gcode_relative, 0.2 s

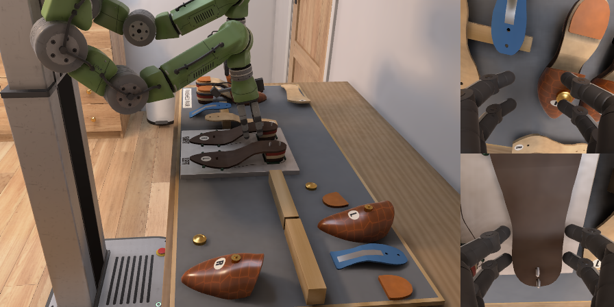R 442 -63 59, 19 0 -98, 1 100 0, 61, tips 19 -38 146, 18 39 146, -18 39 146, -18 -40 146. L 423 201 125, 0 0 -100, -19 98 0, 51, tips 19 34 147, 18 -33 147, -18 -33 147, -18 34 147. Base. Camera 281 -1136 565, 8 87 -48, 100 -9 1

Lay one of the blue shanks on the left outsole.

T1 G91 G1 X0.0 Y0.0 Z0.0 A0.0 B0.0 C0.0 S68.8
T1 M100 (index) 0.0 -1.3 0.0
T1 M100 (middle) 0.0 -1.5 0.0
T1 M100 (ring) 0.0 1.5 0.0
T2 G91 G1 X0.0 Y0.0 Z0.0 A0.0 B0.0 C0.0 S51.4
